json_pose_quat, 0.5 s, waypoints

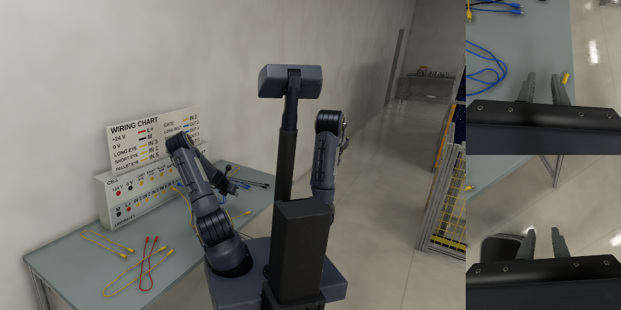R 406 -408 254, 37 8 -93, 20 -98 0, 26. L 555 0 122, 44 -55 -71, -78 -62 0, 26. Base. Camera -791 371 890, 90 -24 -37, -25 -97 2
{"right": {"position": [0.406, -0.408, 0.254], "rotation": [0.019, -0.976, -0.100, -0.192], "gripper": 0.026}, "left": {"position": [0.555, 0.000, 0.122], "rotation": [0.166, 0.831, -0.403, 0.346], "gripper": 0.026}, "base": [0.000, 0.000, 0.000]}

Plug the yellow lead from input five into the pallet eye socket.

{"left": {"position": [0.525, -0.069, 0.049], "rotation": [0.222, 0.752, -0.537, 0.311]}}
